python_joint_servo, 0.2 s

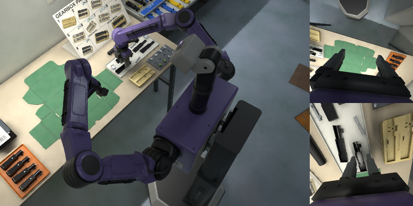R joints 108 30 54 77 -44 -82 -19, 590 -198 44, -1 0 -100, -99 17 1, 32. L joints 152 44 54 107 96 111 -166, 428 190 309, 0 0 -100, 0 100 0, 94. Torso joints 687. Base. Camera -108 499 1260, 29 -41 -86, -82 -57 0
right.servo_j([1.881, 0.519, 0.938, 1.341, -0.766, -1.423, -0.333])
right.gripper.move(0.032)
left.servo_j([2.648, 0.760, 0.938, 1.865, 1.679, 1.932, -2.906])
left.gripper.move(0.094)
torso.move(0.687)
base.move(0.000, 0.000, 0.000)

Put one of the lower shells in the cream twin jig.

right.servo_j([1.863, 0.496, 0.952, 1.314, -0.771, -1.419, -0.386])
base.move(0.000, 0.000, -0.001)
